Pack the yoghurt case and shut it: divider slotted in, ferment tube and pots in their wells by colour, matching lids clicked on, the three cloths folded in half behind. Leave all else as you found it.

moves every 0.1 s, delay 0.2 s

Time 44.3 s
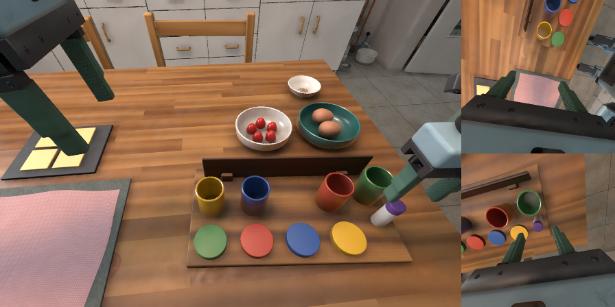C550 R570573288500600500600500502055e637529251 L463541295509600496511496401087e388510271 E500550

L500497499502500505500
L499498499502500504500
hold
hold
L500500500
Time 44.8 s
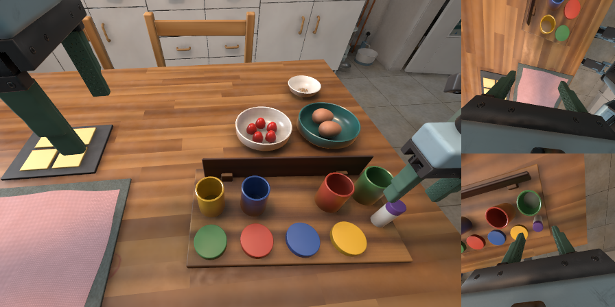C550 R570573288500600500600500502055e637529251 L463540294500600500511500401087e391506271 E500550

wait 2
L509503503500500500497
L520507506500501501492
L529511509e525496515
L534513511500501500494e528497516
L536513512e532499517
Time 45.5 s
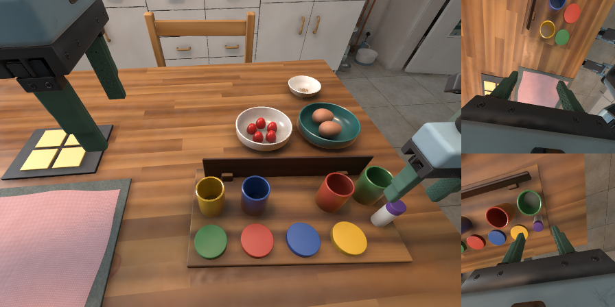C550 R570573288500600500600500502055e637529251 L470542296499600500510500401079e397505275 E500550

L537513512501502500494e532501516
L537513512501502500500e533502515
L537513511500502500495e534503514
L536514511e533504512
L536514512501501500494
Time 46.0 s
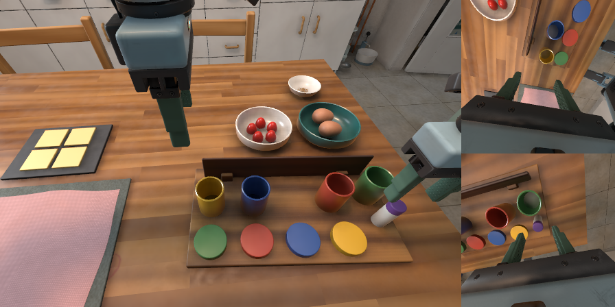C550 R570573288500600500600500502055e637529251 L491550303499600500507500400062e416505284 E500550

L537513512501502499500
L537513511500502499494
L536513512
L536514512501501500494e537505503
L535516511501502500500
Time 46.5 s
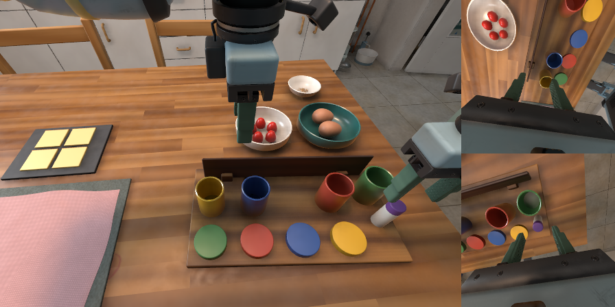C550 R570573288500600500600500502055e637529251 L511557309500600499505499400050e436510289 E500550

L533518510501502500496
L528524507
L522528504
L515525502
L509517501
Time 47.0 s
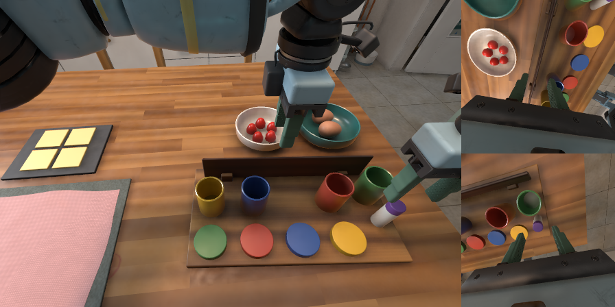C550 R570573288500600500600500502055e637529251 L527569313499600500502500400040e453516290 E500550

L504509500
hold
hold
hold
R500505500500500500497 L500505500500500500496e500500500
R500510500 L500512500500500500493e499501500
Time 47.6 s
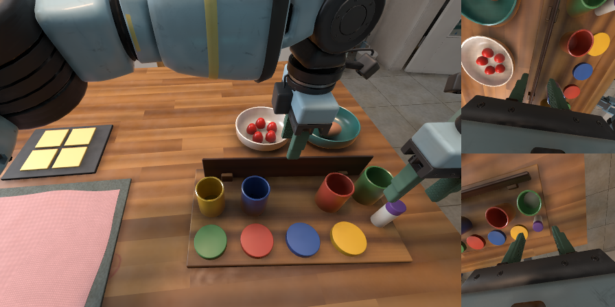C550 R570573288500600500600500502055e637529251 L529574313500600500502500400040e455519291 E500550

R500515500501499500497 L500517500
R500517501501499500493 L500520499499500500496
R500518500 L500522499
R500519500 L500522500500501499500
R500515500 L499517500
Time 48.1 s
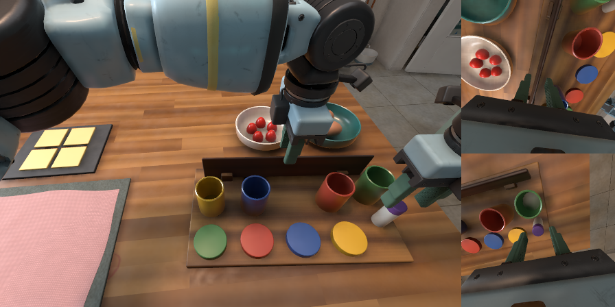C550 R570580288500600500600500503045e638532251 L529581313500600500502500400029e455522291 E500550

R500509500 L500510500
L500505499
R500501500
hold
hold
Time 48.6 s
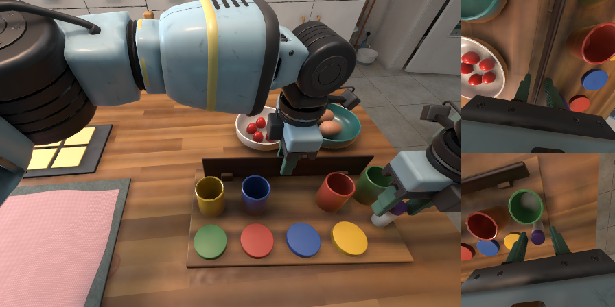C550 R570585288500600500600500503045e638533250 L529588312500600500501500400029e454526292 E500550

R500500500500500500460 L500499500500500500471
R500500500500500500460
R500500500500500500462
hold
hold
hold
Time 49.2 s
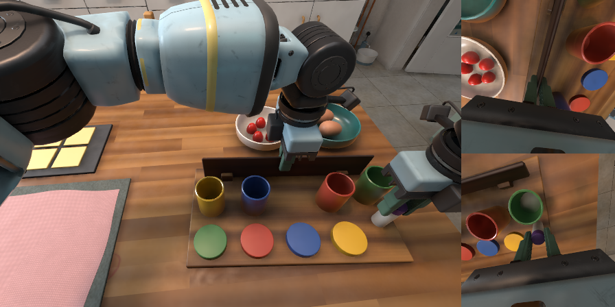C550 R570585288500600500600500503024e638533250 L529587312500600500501500400006e454525292 E500550

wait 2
R500491500e498492501 L500491500
R500482500 L500480500
R499474500 L500470500
R500469500 L500465500
R500466500 L500462500e502480495
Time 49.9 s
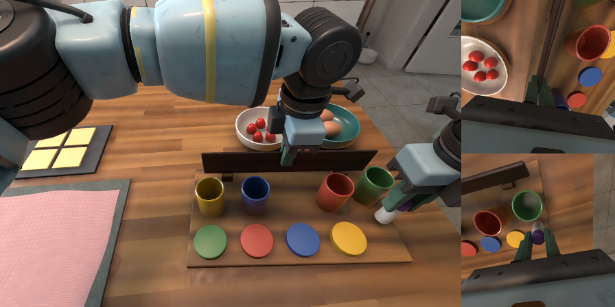C550 R570579288500600500600500503024e637531251 L529581313500600500501500400005e454522292 E500550

R499467500 L499464501e501480494
R496471503 L492472504e495484496
R492476506 L484480509500501500500
R485486512500502499500 L475490513500502500500
R479495518500503499500 L470497516500503500500
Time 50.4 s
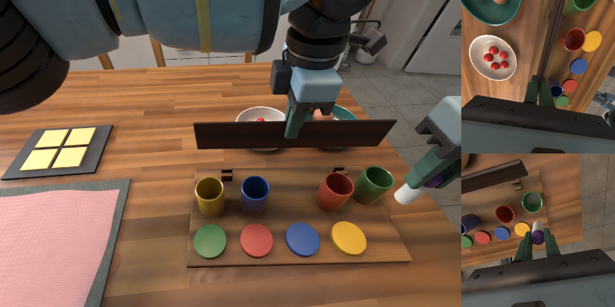C550 R569564289500600501600500503024e636525252 L527565314500600500501500400005e454514290 E500550

R475499521500503500500 L467500518500503500500
R474500521500503501500 L467500518500502500500
R474501521500503500500e478492523 L467500518500502500500e476500501
R474501521500503500500 L467500518500502500500
R474501522501503500500 L467500518500502500500
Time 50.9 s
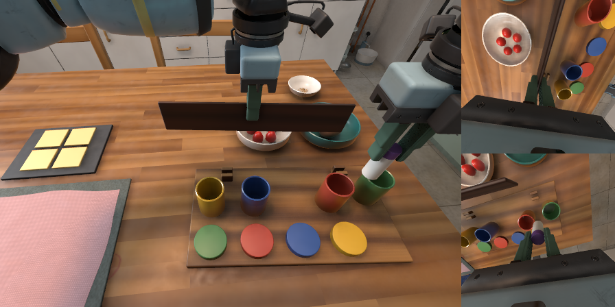C550 R555561300501600500600499497024e623520267 L508563324500600500496500400005e438515291 E500550

R474501522501503500500 L467500518500503501500
R474501521500503500500 L467500518500503501500
R474501521 L467500518500502500500e481501498
R474501521500502500500 L467500518501502500500e481500497
R474500521501503500500 L467499518501503500500e481503497
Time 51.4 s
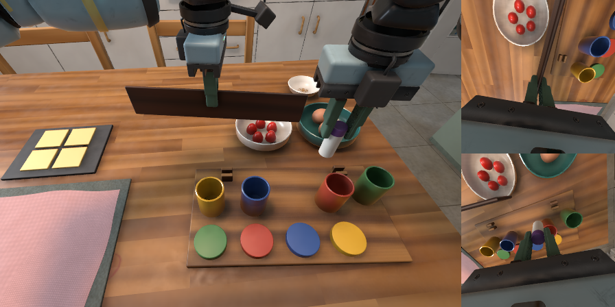C550 R541562312501600500600499492024e609518278 L490563334500600499491499400005e427516291 E500550

R474500521501503501500 L467500518500503500500e485502498
R474501522500503501500 L467500518500502500500
R475502522500503500500 L468500518500502500500
R475501520501503500500 L469500517500502500500
R480500515501502500500 L475500513501502500500
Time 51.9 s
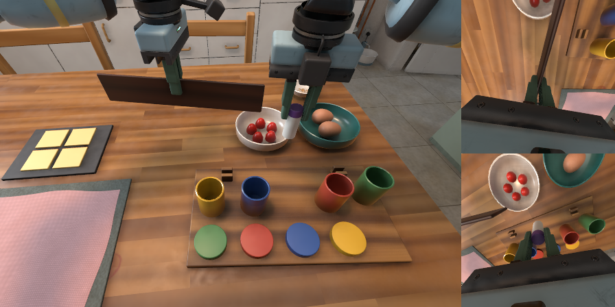C550 R527563324501600499599499486024e593518287 L472564344500600500486500401005e418518289 E500550

R487499510 L484499508
R495499505 L493499504
R499500502
hold
hold
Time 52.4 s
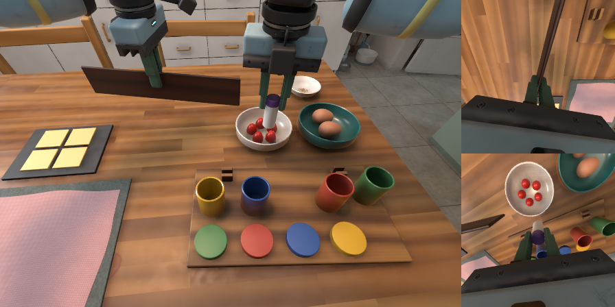C550 R521563329501600500599499484024e585518289 L464563349500600500484500401005e415519289 E500550

hold
B500501500
B500503501
R500500500500501500500 B500506502
B501509502
R499500500500500500500 B501511502
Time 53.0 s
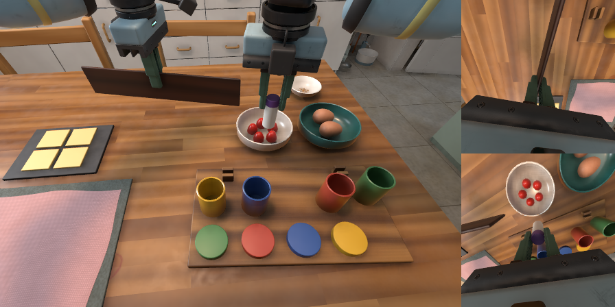C550 R521563329500600500599500484024e585518289 L464563349500600500484500401005e415519289 E500550

B501513503
B501514504
B501517504
B501519505
B501521505
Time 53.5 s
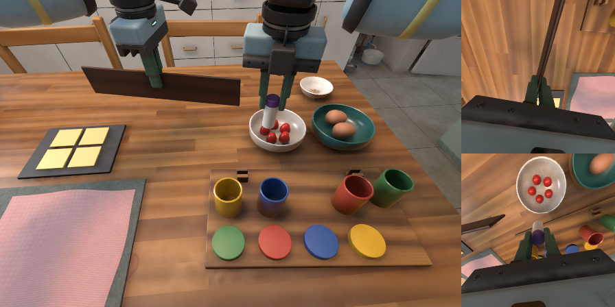C550 R521563329500600500599500484024e585518289 L464563349500600500484500401005e415519289 E500550

B501523506
B501526506
B502527507
B502529507
B502530507
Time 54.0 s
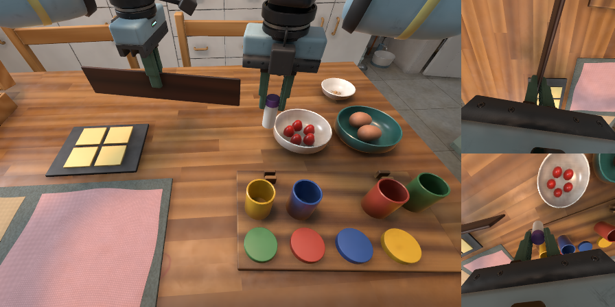C550 R521563329500600500599500484024e586518289 L465563349500600500484500401005e415519289 E500550

B502532508
B502533508
B502534508
B502536509
B502537509
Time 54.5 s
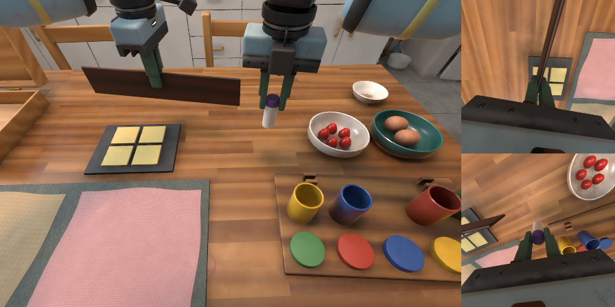C550 R521563329501600500599500484024e586518289 L465563349500600500484500401005e415519289 E500550

B502538509
B502538510
B502539510
B502540510
B502540510
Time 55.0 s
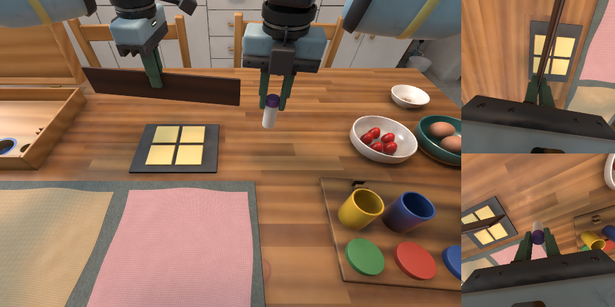C550 R521563329500600500599500484024e588518289 L465563349500600500484500401005e418519289 E500550

B502540510
B502540510
B502540509
B502540509
B503539510
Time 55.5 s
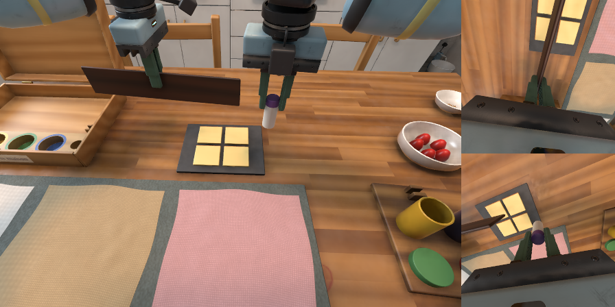C550 R521563329501600500599499484024e588518289 L465564349500600500484500401005e418519289 E500550

B503539510
B502538510
B502538509
R500499499 B502536509
B502535509
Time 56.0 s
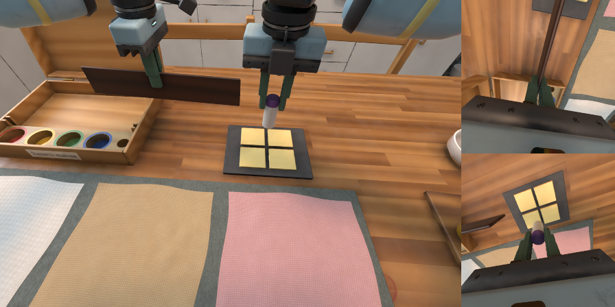C550 R521563329501600500599499484024e588518288 L465564349500600500484500401005e418519289 E500550

B502534509
B502534508
B502532507
B501530507
B501528507
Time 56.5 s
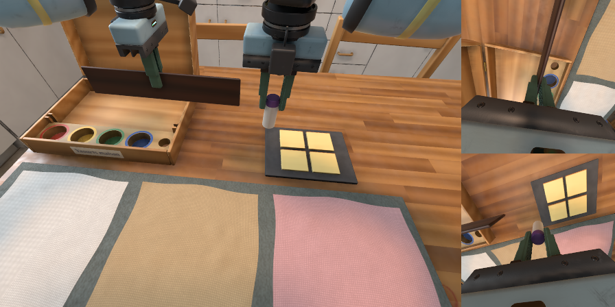C550 R521563329501600500599499484024e586518289 L465564349500600500484500401005e416519289 E500550

B502527507
B502526506
B501524506
B501521505
B501519505
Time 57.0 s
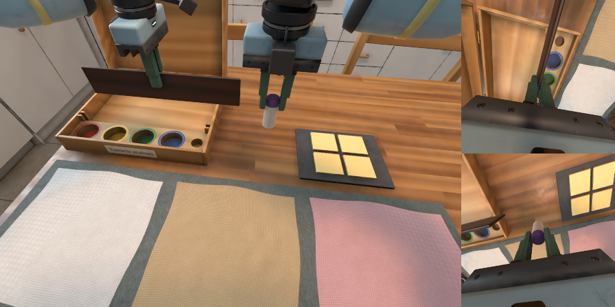C550 R521563329501600500599499484024e587518289 L465564349500600500484500401005e417519289 E500550

B501517504
B501515504
B501512503
B501510503
B501508502
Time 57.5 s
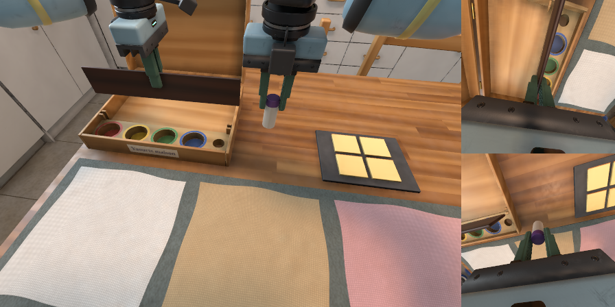C550 R521563329501600500599499484024e586518289 L465564349500600500484500401005e416519289 E500550

B500506501
B500504501
hold
hold
hold
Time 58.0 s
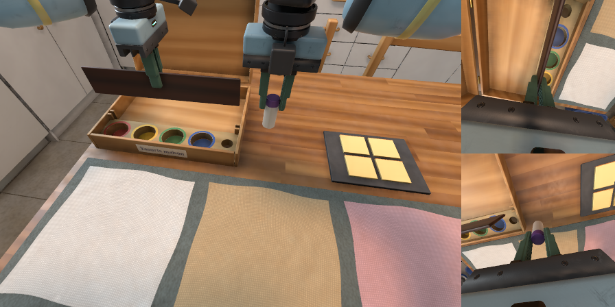C550 R521563329501600500599499484024e586518289 L465563349500600500484500401005e416519289 E500550

hold
hold
L500505500
L500511501
L500517502500501500500
L500519502
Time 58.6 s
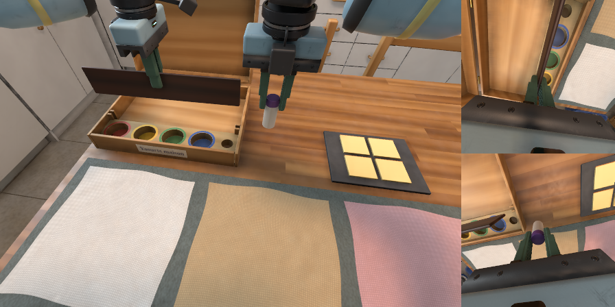C550 R521563329500600500599500484024e586518289 L465565349500600500484500401005e415520289 E500550

L500520502
L500520502500500501500
L501515502
L501510501500501500500
L500504500
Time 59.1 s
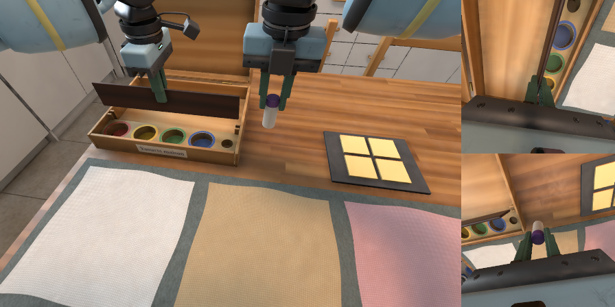C550 R521563329501600500599500484024e586518289 L465575350499600500484500401005e415525290 E500550

hold
hold
hold
L500500499500501500500
hold
L500501500500501500500
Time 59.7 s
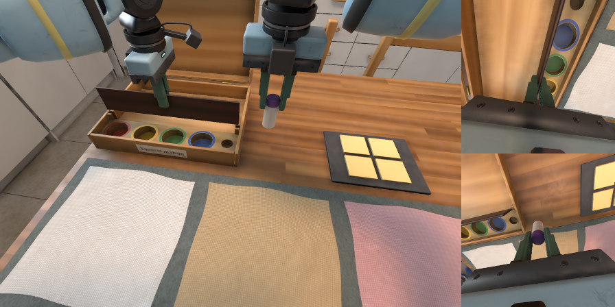C550 R521563329500600500599500484024e586518289 L465577350499600500482500402005e415526290 E500550

L500502500
L500503500
L500503500
L500503500
L500504500
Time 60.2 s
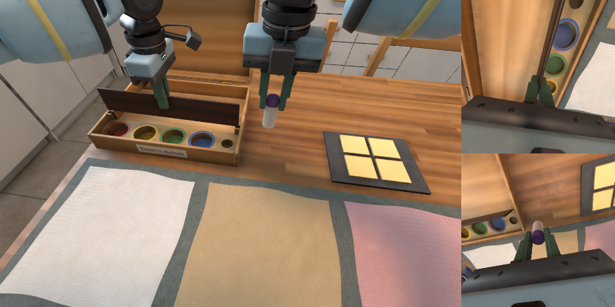C550 R521563329500600500599500484024e586518289 L465578350499600500481500402005e414527290 E500550

L500504500
L500500500500500500500
hold
hold
hold
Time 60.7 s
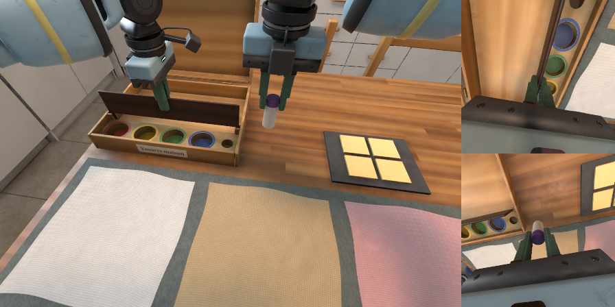C550 R521563329501600500599500484024e586518289 L465579350500600500482500402005e414527290 E500550

hold
hold
L500499500500500501500
hold
hold
hold
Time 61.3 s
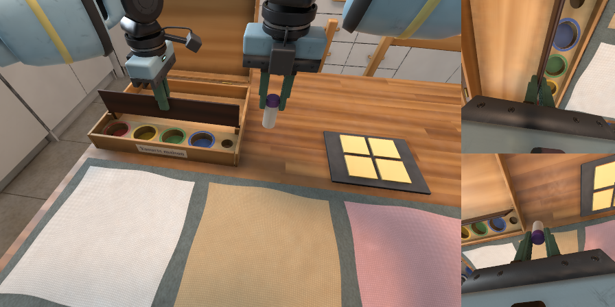C550 R521563329501600500599500484024e586518289 L465579350500600500481500402005e414527290 E500550

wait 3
L500500500500499500500
hold
L500501500
hold
L500502500
L500502500
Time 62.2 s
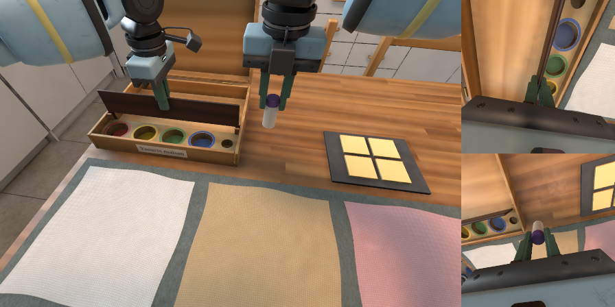C550 R521563329501600500599500484024e586518289 L465579350499600500482500402005e415527290 E500550

L500503500
L500503500
L500504500
L500505500
L500505500
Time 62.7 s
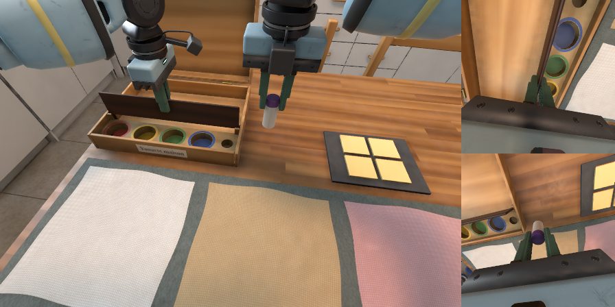C550 R521563329501600500599500484024e586518289 L465581350499600500482500402005e414528291 E500550

L500505500
L500505500
L500506500
L500506500
L500506500
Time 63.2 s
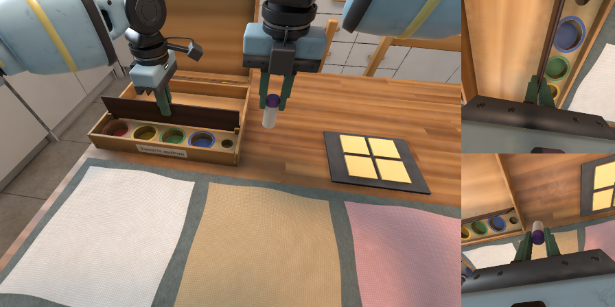C550 R521563329501600500599500484024e586518289 L465584350499600500482500402005e414530291 E500550

L500505500
L500505500
L500505500
L500505500
L500505500
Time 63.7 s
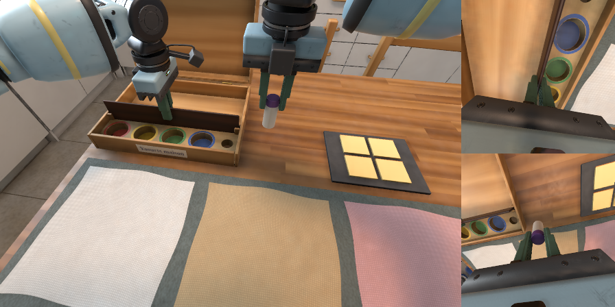C550 R521563329501600500599500484024e586518289 L465587350499600500482500402005e414532291 E500550

L500504500
L500503500
L500503500
L500503500
L500504500
